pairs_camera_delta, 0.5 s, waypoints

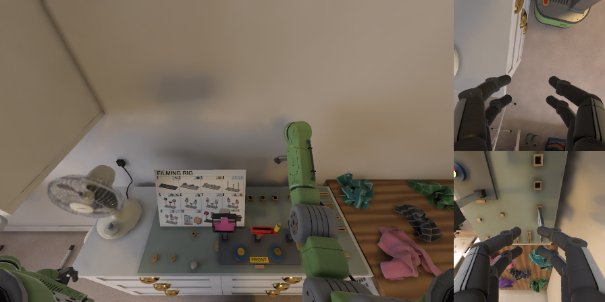R 318 113 780, 27 71 65, 1 -68 74, 24, tips 18 -20 147, 18 20 147, -18 20 147, -18 -20 147. L -549 479 580, 0 72 70, 16 69 -71, 59, tips 18 38 146, 18 -37 147, -18 -37 147, -18 37 147. Base. Camera 887, 0 -72 -70

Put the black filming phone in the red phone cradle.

R: position x=+76 y=+18 z=+73 rotation rx=+1.3 ry=-11.1 rz=+11.1 grip=+1 thumb thumb_x=+0 thumb_y=+0 thumb_z=+1 index index_x=+0 index_y=+0 index_z=+0 middle middle_x=+0 middle_y=+0 middle_z=+0 ring ring_x=+0 ring_y=+0 ring_z=+0 | L: position x=+1 y=+0 z=+0 grip=-1 thumb thumb_x=+0 thumb_y=+0 thumb_z=+0 index index_x=+0 index_y=+0 index_z=+0 middle middle_x=+0 middle_y=+0 middle_z=+0 ring ring_x=+0 ring_y=+0 ring_z=+0
